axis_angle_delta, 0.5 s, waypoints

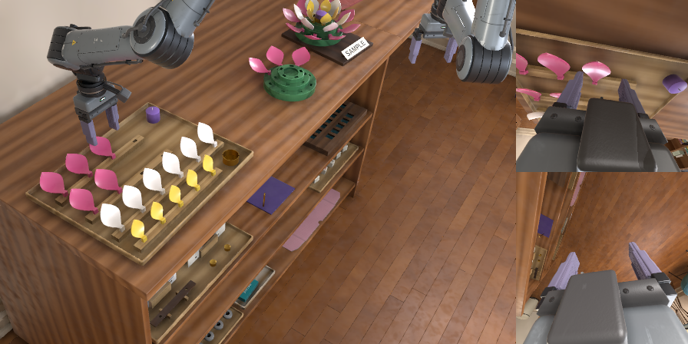R 273 -296 176, 0 0 -100, 0 -100 0, 94. L 126 598 76, -6 -7 -100, 75 -66 0, 67. Base. Camera -1084 437 1071, 71 -14 -69, -14 -99 6

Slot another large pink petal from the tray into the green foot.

right position: 0.0 0.0 0.0; rotation: -1.00 0.02 -0.01 0.1
left position: -0.6 1.1 -0.3; rotation: -0.05 -0.05 1.00 1.2
base: 0.0 0.0 0.0
